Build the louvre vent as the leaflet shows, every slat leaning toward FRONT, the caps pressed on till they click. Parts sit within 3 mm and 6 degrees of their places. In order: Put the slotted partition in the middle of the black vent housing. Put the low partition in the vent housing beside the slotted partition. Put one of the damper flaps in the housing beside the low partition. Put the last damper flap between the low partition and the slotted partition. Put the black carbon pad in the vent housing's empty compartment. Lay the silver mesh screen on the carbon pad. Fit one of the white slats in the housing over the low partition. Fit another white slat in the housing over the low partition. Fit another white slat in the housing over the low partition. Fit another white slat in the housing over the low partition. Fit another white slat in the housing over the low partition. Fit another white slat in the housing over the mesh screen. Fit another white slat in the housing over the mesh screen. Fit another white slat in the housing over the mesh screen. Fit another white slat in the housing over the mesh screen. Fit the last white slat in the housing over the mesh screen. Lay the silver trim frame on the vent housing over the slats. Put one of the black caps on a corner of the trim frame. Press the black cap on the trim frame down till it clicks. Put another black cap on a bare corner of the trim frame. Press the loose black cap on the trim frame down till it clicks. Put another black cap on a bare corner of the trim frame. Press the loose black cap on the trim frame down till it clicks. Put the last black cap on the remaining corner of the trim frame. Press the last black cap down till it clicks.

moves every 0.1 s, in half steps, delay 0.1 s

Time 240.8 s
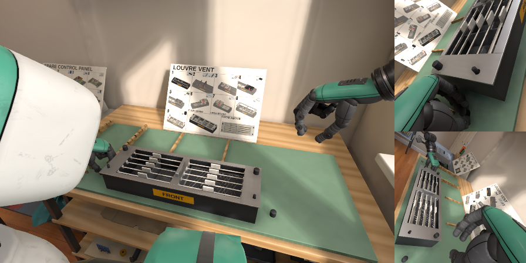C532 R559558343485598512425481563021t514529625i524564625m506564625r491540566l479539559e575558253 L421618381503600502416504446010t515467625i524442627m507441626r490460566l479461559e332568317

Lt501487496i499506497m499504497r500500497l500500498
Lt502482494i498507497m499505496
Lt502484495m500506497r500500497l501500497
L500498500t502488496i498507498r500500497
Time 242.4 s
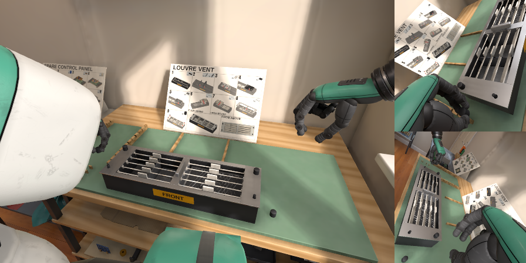C532 R559558343485598512425481563021t514529625i524564625m506564625r491540566l479539559e575558253 L423594378503600503416504445007t514466624i524444626m506443625r490459557l478459552e332562318

L540502454t502488496r500499499
L526514470t502486496i498507497m500506498r499498499
L514522484i498508497
L505516495t502486496
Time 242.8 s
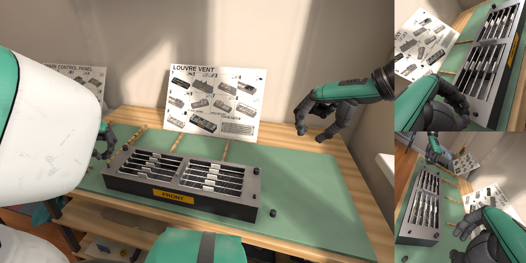C532 R559558343485598512425481563021t514529625i524564625m506564625r491540566l479539559e575558253 L431593369504600503416505445007t515465624i524444626m506442625r490458556l478458551e334562320

hold
Lm499507497
hold
L500500498502500500500
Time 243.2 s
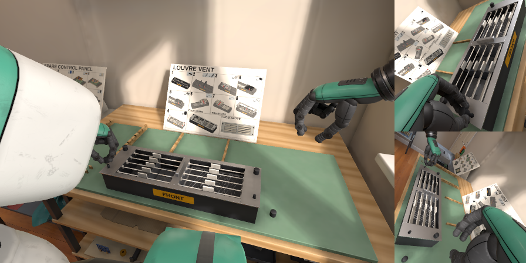C532 R559558343485598512425481563021t514529625i524564625m506564625r491540566l479539559e575558253 L432596368504600502416505445007t515465624i524444625m507442625r489457556l478458551e334563320

L499502496508500499500
L499504494514500498500
L499508494512500498500
L499510496
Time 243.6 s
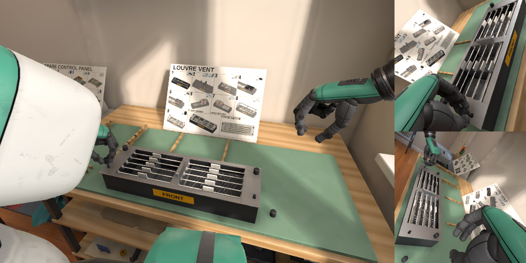C532 R559558343485598512425481563021t514529625i524564625m506564625r491540566l479539559e575558253 L432596368505600508416508446007t515465624i524444625m506443625r489457556l478458551e332563318

L500510500
L500508500
L500508500
L500510500
